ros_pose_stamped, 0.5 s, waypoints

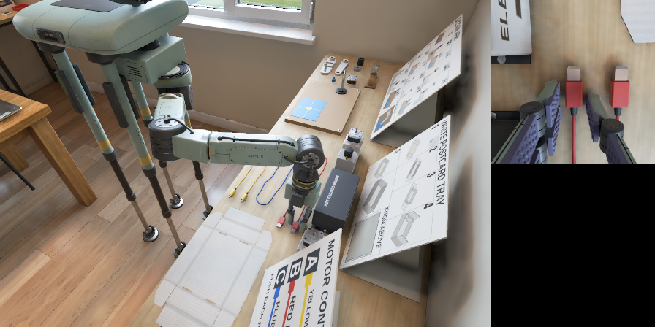R 779 -207 21, 0 -14 -99, -100 1 0, 26. Base. Camera 907 -707 750, -36 62 -69, 89 46 -5
pose: {position: {x: 0.7794, y: -0.2074, z: 0.0210}, orientation: {x: 0.700, y: -0.711, z: 0.049, w: 0.049}}
gripper: {position: 0.0256}
base: {forward: 0.0000, left: 0.0000, turn_left: 0.000}

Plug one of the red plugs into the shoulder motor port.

pose: {position: {x: 0.7791, y: -0.2081, z: 0.0188}, orientation: {x: 0.700, y: -0.711, z: 0.049, w: 0.050}}
gripper: {position: 0.0005}
base: {forward: -0.0001, left: 0.0000, turn_left: 0.000}
